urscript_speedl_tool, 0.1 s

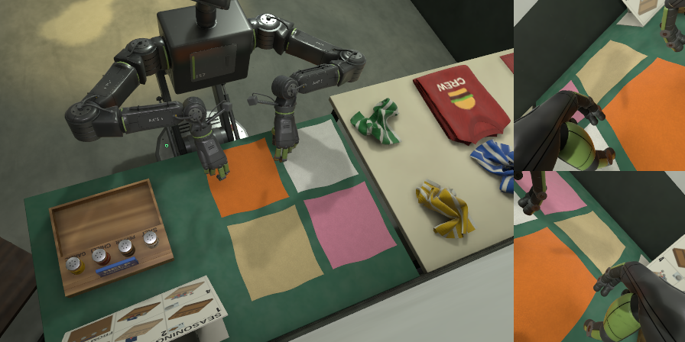R -8 1096 546, -1 100 0, 56 0 -83, 45, tips 15 17 124, 23 76 125, 6 77 126, -10 40 66, -21 39 60. L 189 1090 619, -1 100 -1, -18 0 98, 44, tips 15 -17 124, 24 -76 125, 6 -76 125, -10 -41 66, -21 -39 60. Base. Camera 1216, 10 89 44, 99 -11 0

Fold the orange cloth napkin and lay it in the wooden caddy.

speedl(in_tool([-0.017, 0.002, 0.004, 0.00, 0.03, 0.00]), a=5) # right
rq_move(136) # right
set_thumb([0.000, 0.000, 0.000]) # right
set_index([0.000, 0.000, 0.000]) # right
set_middle([0.000, 0.000, 0.000]) # right
set_ring([0.000, 0.000, 0.000]) # right
set_little([0.000, 0.000, 0.000]) # right
speedl(in_tool([0.015, -0.008, 0.001, -0.01, -0.02, 0.00]), a=5) # left
rq_move(136) # left
set_thumb([0.000, 0.000, 0.000]) # left
set_index([0.000, 0.000, 0.000]) # left
set_middle([0.000, 0.000, 0.000]) # left
set_ring([0.000, 0.000, 0.000]) # left
set_little([0.000, 0.000, 0.000]) # left
set_base([0.000, -0.011, 0.00])
